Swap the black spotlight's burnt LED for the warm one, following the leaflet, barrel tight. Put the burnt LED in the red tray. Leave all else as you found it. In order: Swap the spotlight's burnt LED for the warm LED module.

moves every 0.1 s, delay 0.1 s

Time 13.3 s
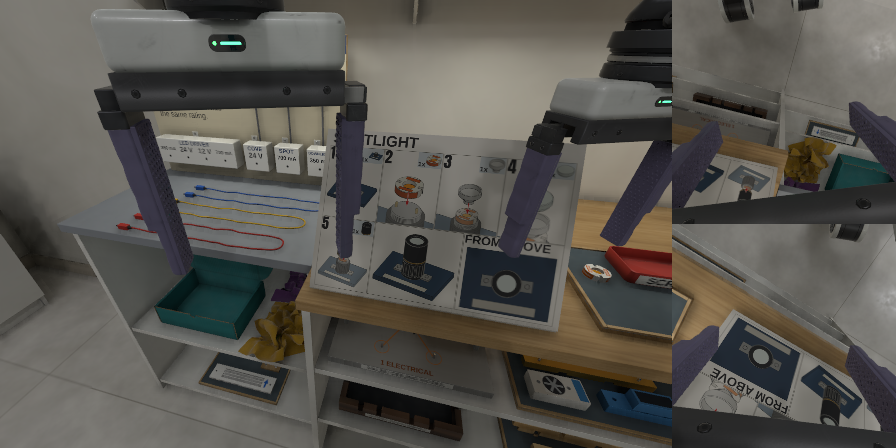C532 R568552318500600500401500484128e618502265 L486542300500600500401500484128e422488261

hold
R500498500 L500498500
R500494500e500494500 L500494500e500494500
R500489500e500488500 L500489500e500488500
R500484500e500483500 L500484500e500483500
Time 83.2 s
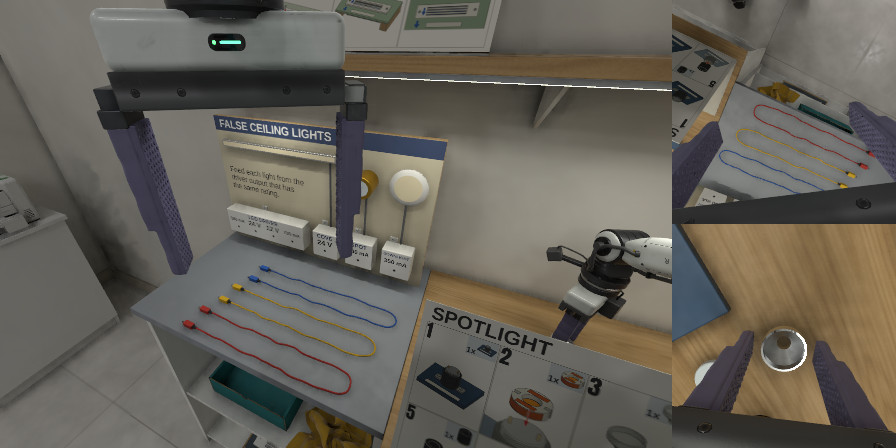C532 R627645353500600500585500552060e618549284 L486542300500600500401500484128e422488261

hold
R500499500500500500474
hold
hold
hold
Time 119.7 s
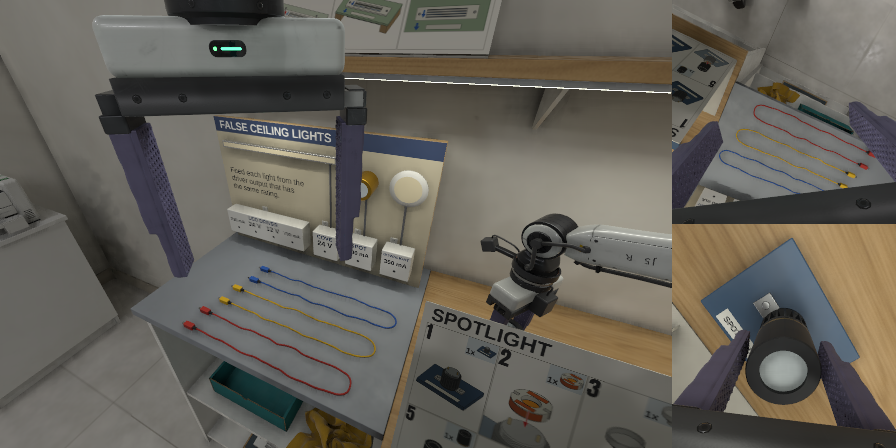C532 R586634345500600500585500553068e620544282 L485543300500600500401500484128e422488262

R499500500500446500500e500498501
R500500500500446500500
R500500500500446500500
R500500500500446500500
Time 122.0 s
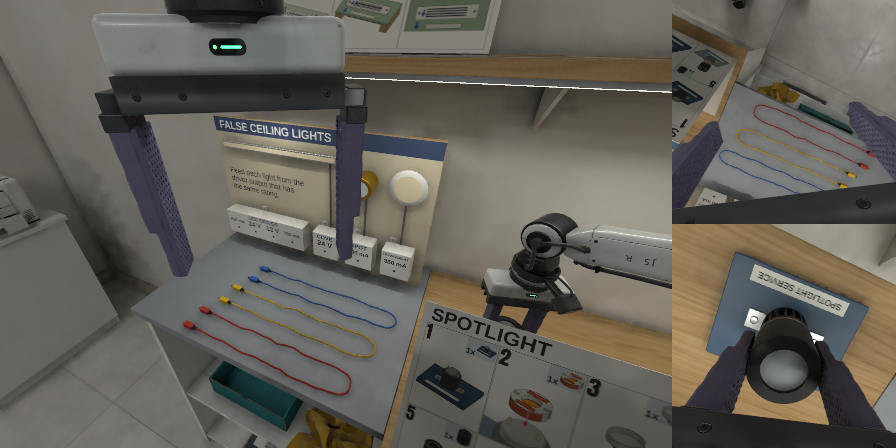C532 R586633345500600500401500516058e620545281 L486543300500600500401500484128e422488262

R500500500500546500500
R500500500500553500500
R500500500500553500500
R500500500500554500500e500498501
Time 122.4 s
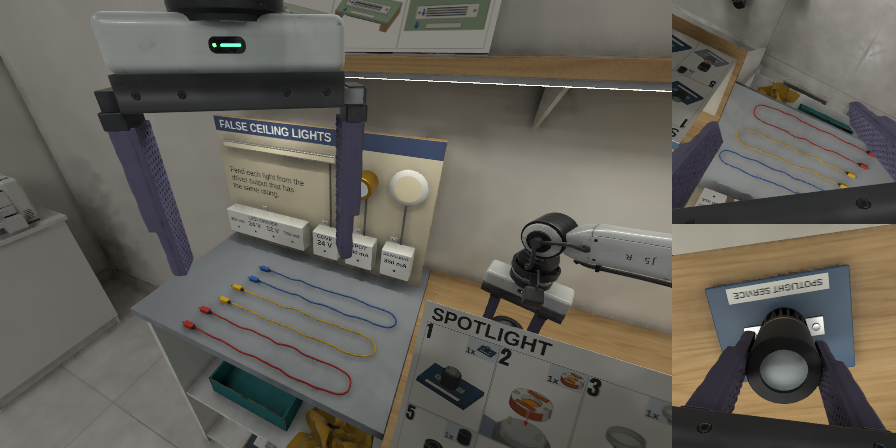C532 R586633345500600500431500572058e620544282 L486543300500600500401500484128e422488262

R500500500500554500500
R500500500500553500500
R500500500500554500500
R500500500501554500500e500498501
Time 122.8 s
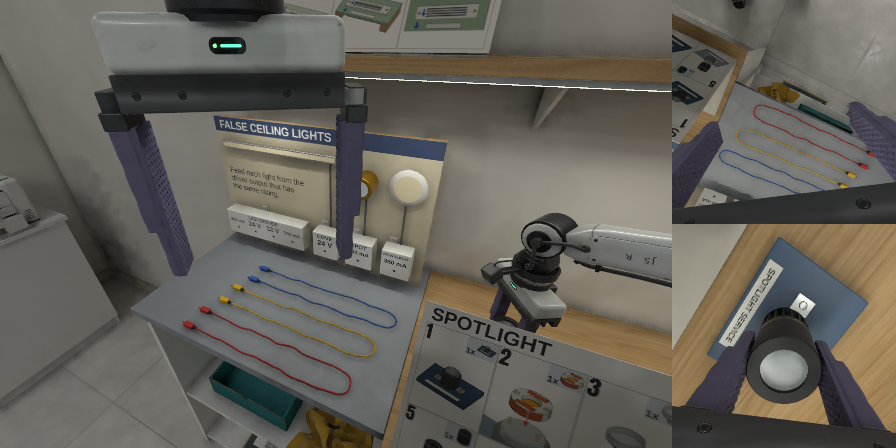C532 R586633344500600500505500600058e620544282 L486543300500600500401500484128e422488262

R500500501501554500500
R500500501500554500500
R500500501500553500500
R500500501500553500500
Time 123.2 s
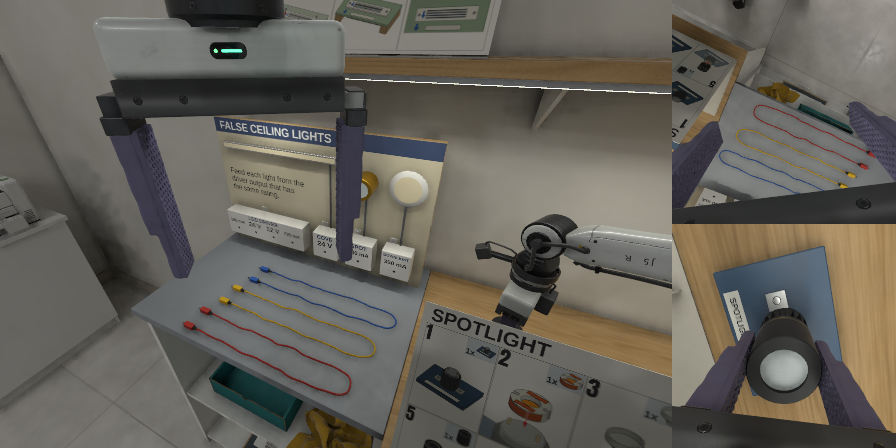C532 R586634345500600500577500564058e620544282 L486543300500600500401500484128e422488262

R500500501500554499500e500498501
R500500501500554499500
R500500501500554499500
R500500501500554499500e500498502
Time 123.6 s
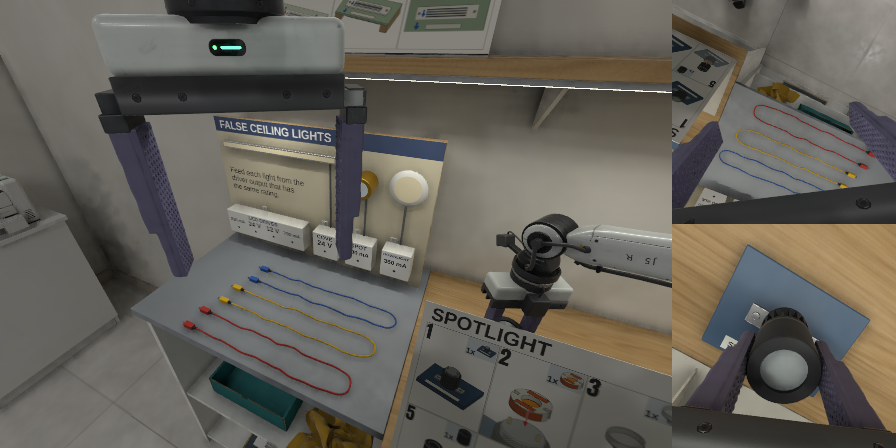C532 R586634344500600500599500488058e620544282 L485543300500600500401500484128e422488262

R501500501500553499500
R501500501500553499500
R501500501500554499500
R501500501500554499500e499497502
